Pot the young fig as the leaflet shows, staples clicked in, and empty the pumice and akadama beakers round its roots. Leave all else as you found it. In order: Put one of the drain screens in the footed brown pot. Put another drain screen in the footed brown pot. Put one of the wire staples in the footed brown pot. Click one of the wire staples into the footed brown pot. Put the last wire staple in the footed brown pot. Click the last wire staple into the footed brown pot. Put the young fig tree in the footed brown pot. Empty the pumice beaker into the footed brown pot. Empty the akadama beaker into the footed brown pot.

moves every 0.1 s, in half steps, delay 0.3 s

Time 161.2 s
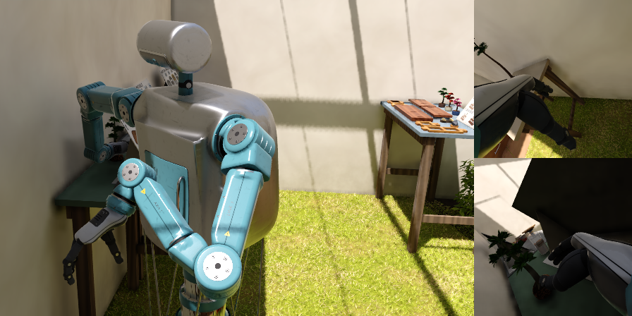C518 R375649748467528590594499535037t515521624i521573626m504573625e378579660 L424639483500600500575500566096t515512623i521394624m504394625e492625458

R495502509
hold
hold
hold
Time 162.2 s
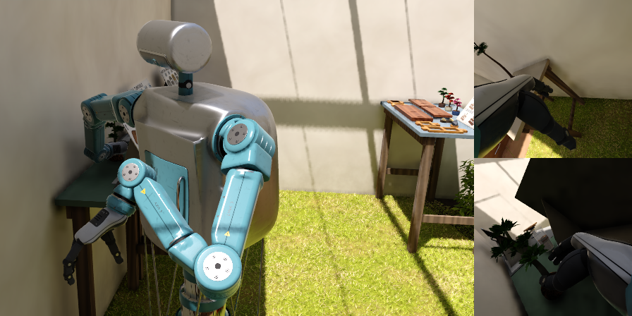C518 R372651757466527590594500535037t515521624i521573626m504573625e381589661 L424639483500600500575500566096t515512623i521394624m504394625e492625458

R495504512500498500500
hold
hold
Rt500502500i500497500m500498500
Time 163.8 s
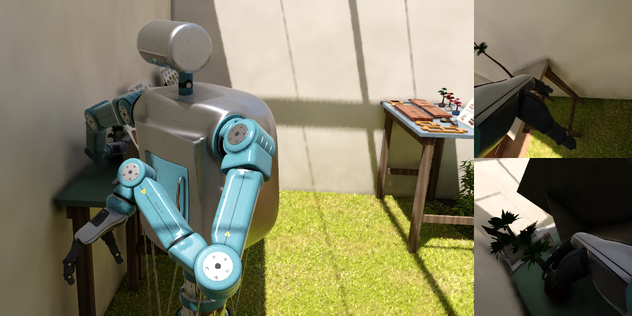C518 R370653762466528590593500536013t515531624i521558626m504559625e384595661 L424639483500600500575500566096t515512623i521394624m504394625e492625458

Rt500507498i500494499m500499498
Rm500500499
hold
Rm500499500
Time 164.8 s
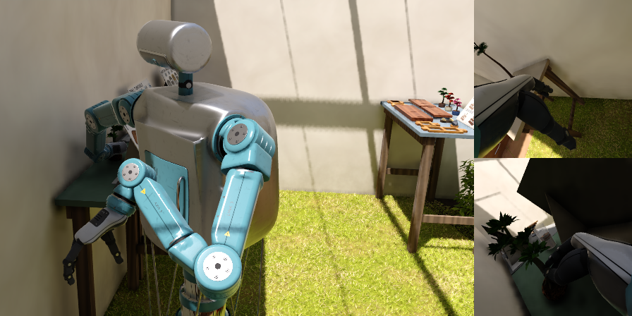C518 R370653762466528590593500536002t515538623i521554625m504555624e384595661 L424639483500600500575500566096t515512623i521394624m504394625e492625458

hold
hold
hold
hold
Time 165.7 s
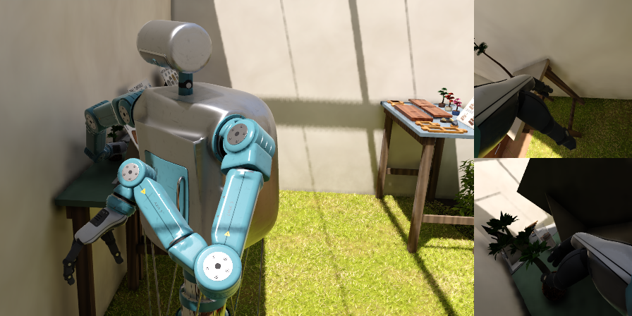C518 R370653762466528590593500536026t515526624i521567625m504568626e384595661 L424639483500600500575500566096t515512623i521394624m504394625e492625458

hold
hold
hold
hold
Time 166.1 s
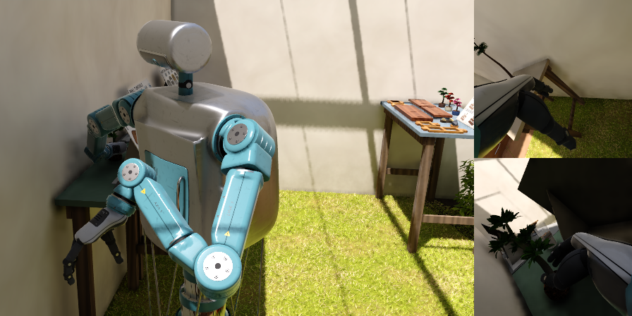C518 R370653764466528590593500536026t515526624i521567625m504568626e386600661 L424639483500600500575500566096t515512623i521394624m504394625e492625458

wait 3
Rt500505500i500496500m500494500
hold
Ri500495500m500494500
Rt500499500i500495500m500494500
Ri500495500m500494500
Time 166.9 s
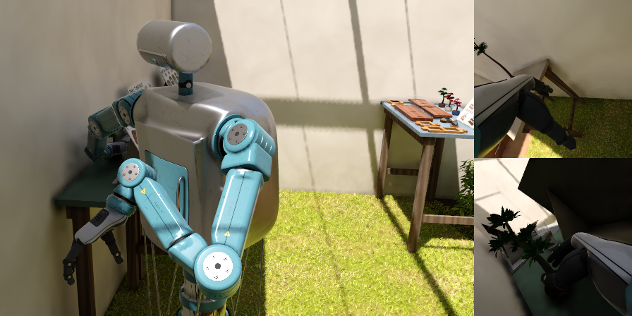C518 R370654764466528590593500536022t515528624i521566625m504565626e387601661 L424639483500600500575500566096t515512623i521394624m504394625e492625458

Ri500495500m500494499
Ri500495500m500500499
Ri500495500
Ri500495500
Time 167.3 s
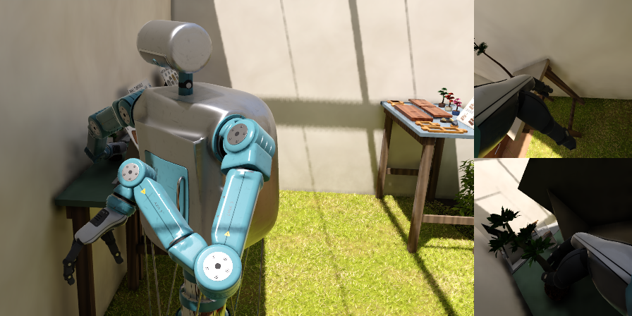C518 R370654764466528590593500536016t515528624i521560625m504558626e387600661 L424639483500600500575500566096t515512623i521394624m504394625e492625458

Rt500503500i500499500m500499500
Rt500507499i500497499m500497500
Rt501510498i500496498m500497499
Ri500495497
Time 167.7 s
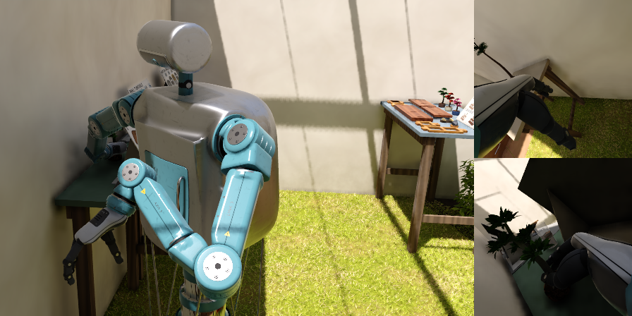C518 R370654764466528590593500536015t515527624i521556626m504559625e387600661 L424639483500600500575500566096t515512623i521394624m504394625e492625458

Rt500509498i500493498m500496499
hold
Ri499493498
hold
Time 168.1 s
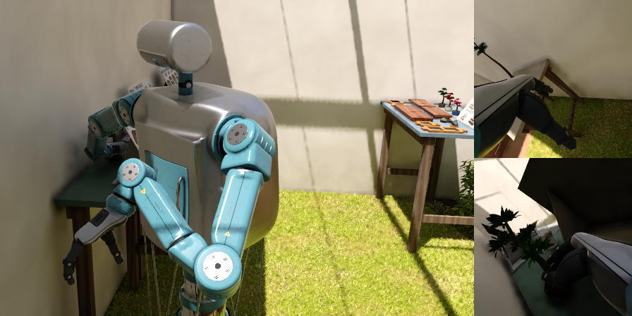C518 R370654764466528590593500536012t515529624i521556625m504557625e387600661 L424639483500600500575500566096t515512623i521394624m504394625e492625458

R500494500
R500480500
R498470501
R498468501
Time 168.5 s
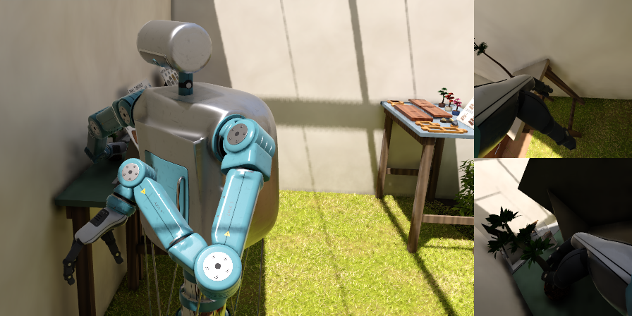C518 R370654764466528590593500536012t515529624i521555626m504556625e387600661 L424639483500600500575500566096t515512623i521394624m504394625e492625458

R500468500
R500468500
R500474500
hold
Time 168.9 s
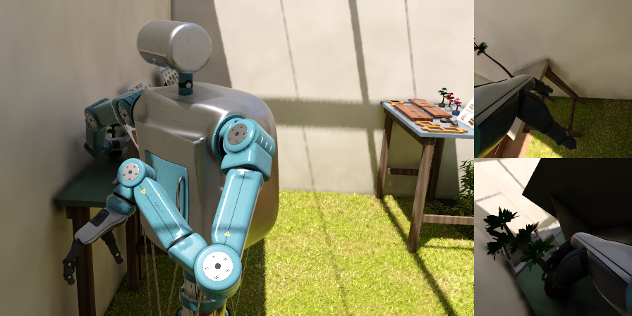C518 R369648764466528590593500536012t514529624i521555626m504557625e384593661 L424639483500600500575500566096t515512623i521394624m504394625e492625458

hold
hold
hold
hold
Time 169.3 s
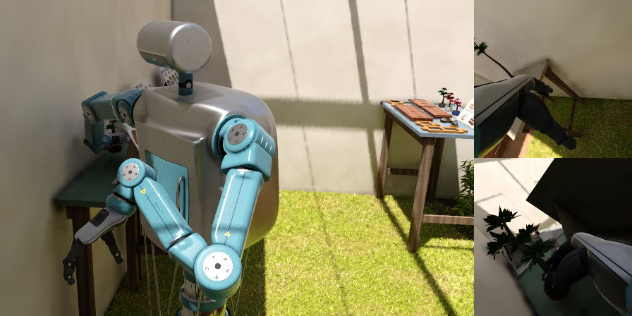C518 R369644764466528590593500536012t514529624i521555626m504557625e382587661 L424639483500600500575500566096t515512623i521394624m504394625e492625458

hold
Rt502509498
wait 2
R506460486
R511420472
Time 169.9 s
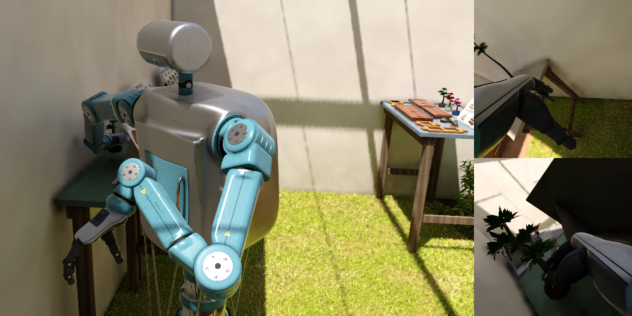C518 R369644764466528590593500536012t515529625i521555626m504556625e382588661 L424639483500600500575500566096t515512623i521394624m504394625e492625458

R512400465
R513402467e483390475
R511402472
R510400480
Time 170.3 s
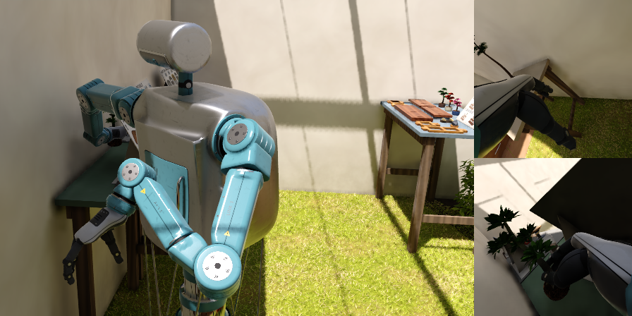C518 R371633760465528590593500536012t515529625i521555626m504556625e378576660 L424639483500600500575500566096t515512623i521394624m504394625e492625458

R506398484
R505398488
R503398492
R501398497
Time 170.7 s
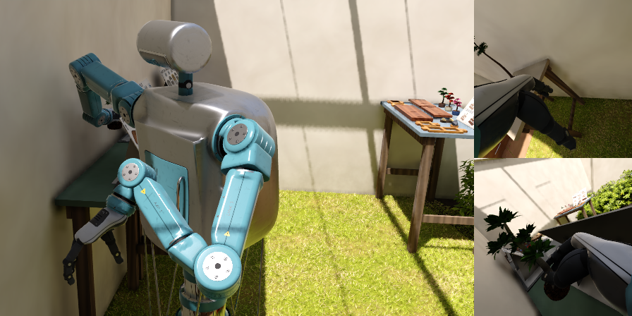C518 R373612755465528590593500536012t515529625i521555626m504556625e375554654 L424639483500600500575500566096t515512623i521394624m504394625e492625458

R499398498
R500398500
R500398500
R500406500
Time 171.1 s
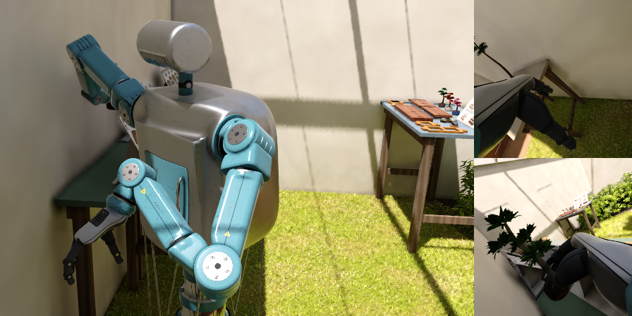C518 R374590754466528590593500536012t515529625i521555626m504556625e377539646 L424639483500600500575500566096t515512623i521394624m504394625e492625458

R503442501
R500480500
R498498501
hold
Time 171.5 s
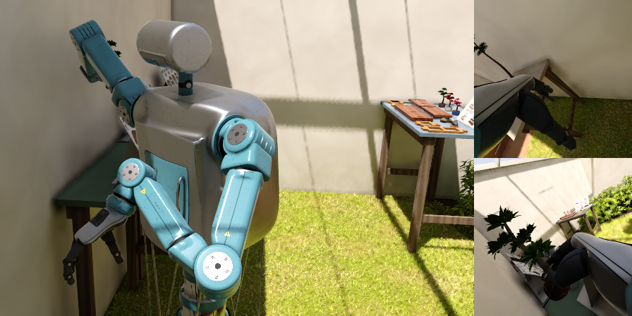C518 R374569754466528590593500536012t515529625i521555626m504556625e382527640 L424639483500600500575500566096t515512623i521394624m504394625e492625458

B500500499
B499501493
B497502482
B495503468
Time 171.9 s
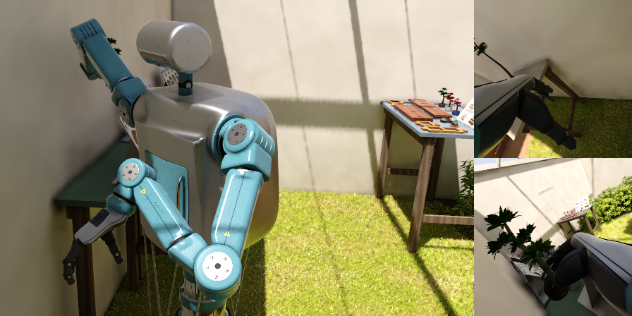C518 R374569754466528590593500536012t515529625i521555626m504556625e383526640 L424639483500600500575500566096t515512623i521394624m504394625e492625458

B493503456
B491504446
B490506438
B490507432
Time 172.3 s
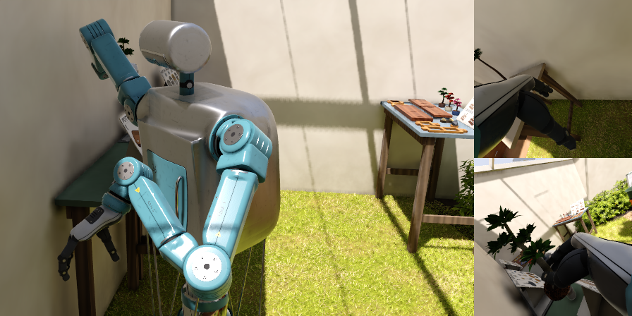C518 R389569761472528592596500529012t515529625i521555626m504556625e388526645 L420639487500600500580500561096t515512623i521394624m504394625e487625458

B490506429
B489506428
B489506429
B490506433
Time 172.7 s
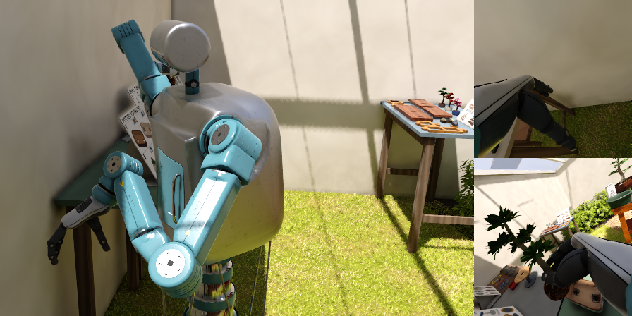C518 R435569776491528596600500509012t515529625i521555626m504556625e409526662 L410639502500600500590500544096t515512623i521394624m504394625e471625460

B491506440
B492505449
B494503460
B496502472
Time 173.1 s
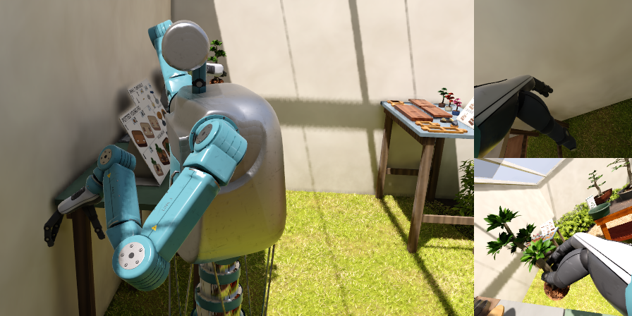C518 R486569782512528595599500488012t515529625i521555626m504556625e437526676 L403639520500600500597500523096t515512623i521394624m504394625e453625465

B498501485
hold
hold
hold
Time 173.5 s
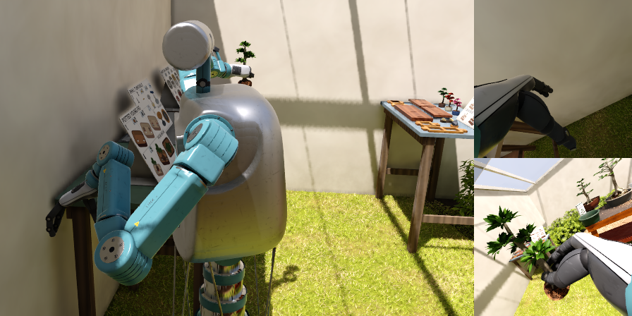C518 R513569781522528593597500477012t515529625i521555625m504556625e454526682 L400639529500600500599500512096t515512623i521394624m504394625e443625470

hold
hold
R465514510500488500500
R430532521500476500500
R422554523500476500500
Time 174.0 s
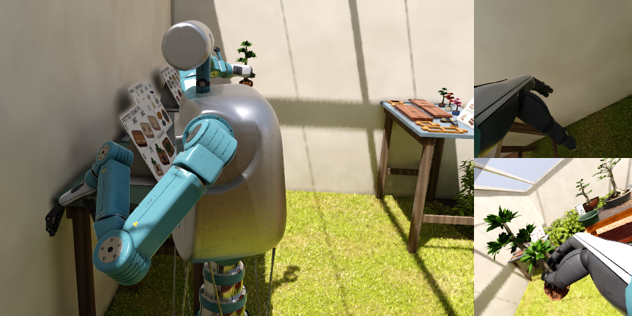C518 R513569781523528593597500476012t515529625i521555625m504556625e455526682 L400639529500600500599500512096t515512623i521394624m504394625e442625470

R434570519500480500500
R444582517500482500500
R447586515500484500500
R447586515500486500500
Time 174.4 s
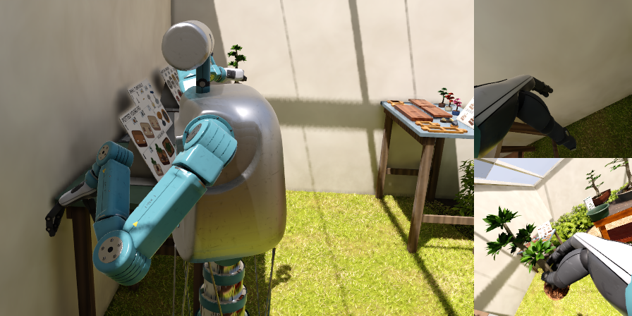C518 R501575784511528595599500489011t515529625i521555625m504556625e451529683 L400639529500600500599500512096t515512623i521394624m504394625e442625470

R447586515500486500500
R450588516500486500500
R452588515500486500500
R452586515501484502500
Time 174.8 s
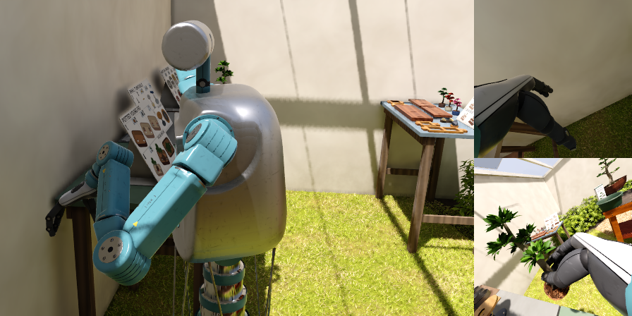C518 R488593788500528596600500500011t515529625i521555625m504556625e449538688 L400639529500600500599500512096t515512623i521394624m504394625e442625470

R451586513501484502500t500510497i500495498m501497498
R449586514500484500500
R448582517500482500500
R450570516500482500500
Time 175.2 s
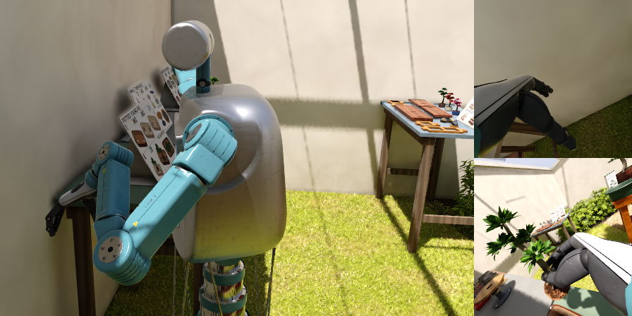C518 R477613791490528596599500511011t515529625i521555625m504556625e451550695 L400639529500600500599500512096t515512623i521394624m504394625e442625470

R455556513500484500500
R472530507500490500500
hold
hold
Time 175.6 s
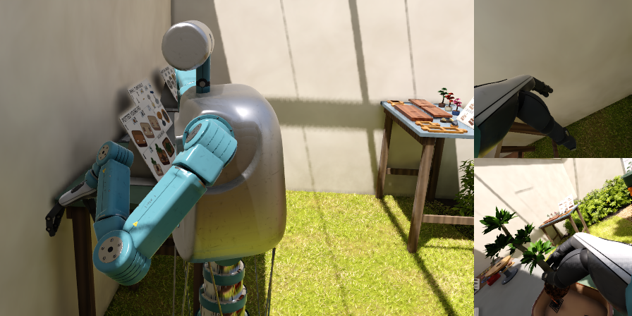C518 R466630794478528594597500523011t515529624i521555625m504557625e455565699 L400639529500600500599500512096t515512623i521394624m504394625e442625470

hold
hold
hold
R500500500t501509498m500496498
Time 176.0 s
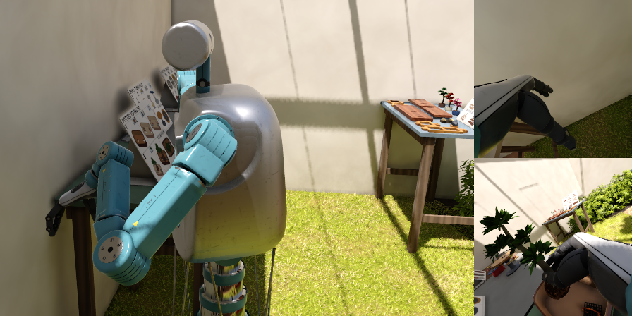C518 R462634795474528593596500527011t515529624i521555625m504557625e456569700 L400639529500600500599500512096t515512623i521394624m504394625e442625470

hold
hold
hold
hold
R498500501
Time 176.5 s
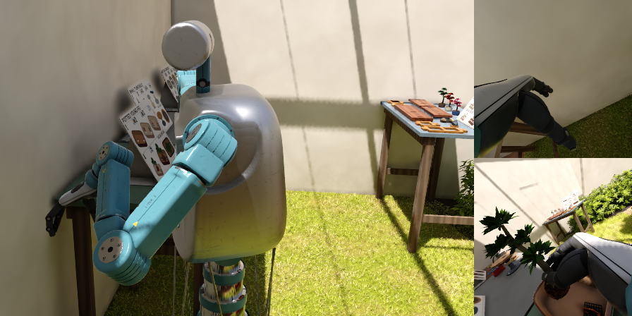C518 R462634795474528593596500527011t515529624i521555625m504557625e456569700 L400639529500600500599500512096t515512623i521394624m504394625e442625470

R498500501500498500500
hold
hold
R500520500
R500542500t502509498
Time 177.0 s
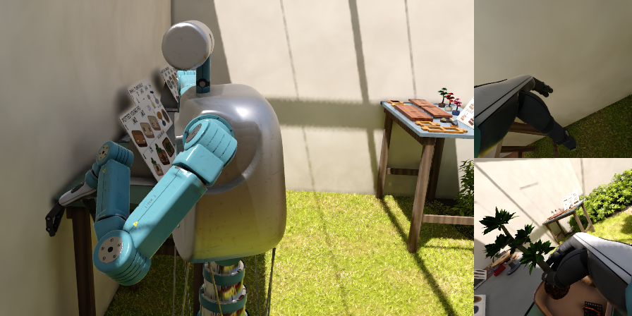C518 R462634796473528592596500528011t515529624i521555625m504557625e457569700 L400639529500600500599500512096t515512623i521394624m504394625e442625470

R502552499
R502548499
R499540498
R499532498
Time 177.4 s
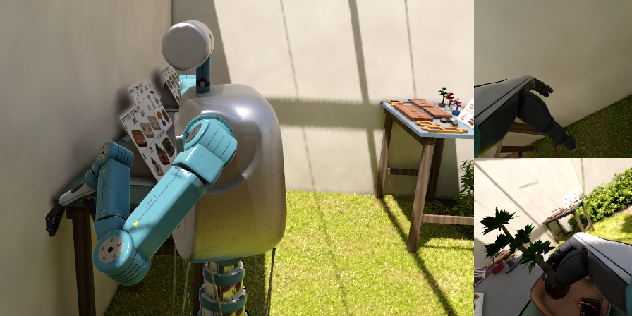C518 R462640796473528592596500528011t515529624i521555625m504557625e458573700 L400639529500600500599500512096t515512623i521394624m504394625e442625470

R500522500
R500516500
hold
hold
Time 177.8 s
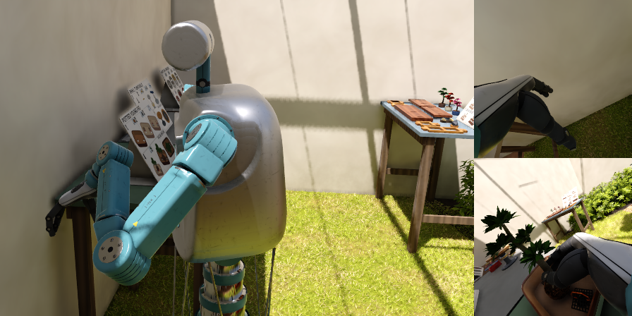C518 R462648795474528592596500528011t515529624i521555625m504557625e462583700 L400639529500600500599500512096t515512623i521394624m504394625e442625470

hold
hold
R500502500t500505499i500497499m500498500
Rt499500500i500499500m500501500
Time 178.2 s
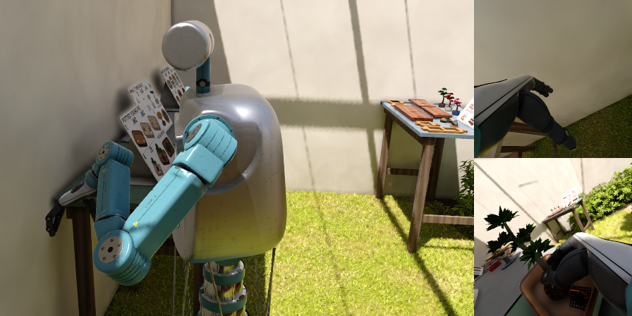C518 R462649795473528592596500528011t516529624i521555625m504556625e462585700 L400639529500600500599500512096t515512623i521394624m504394625e442625470

Rt500499500i500501500
Rt500498500i500501500m500502500
Rt500498500i500502500m500502500
Rt500497500i500503500m500503500
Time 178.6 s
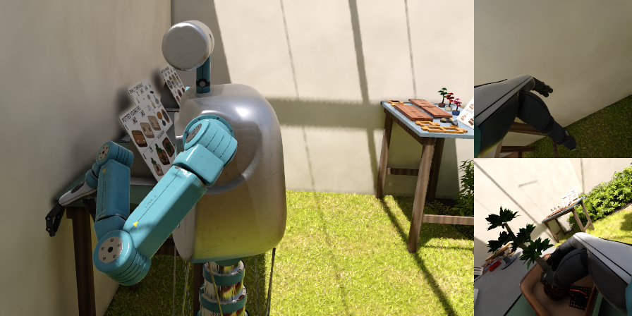C518 R462650795473528592596500528013t516529625i522556626m504557625e462585700 L400639529500600500599500512096t515512623i521394624m504394625e442625470

Rt500493500i500513499m500511500
Rt499492500i500514499m500512500
Rt499496500
Rt499500500m500505500
hold
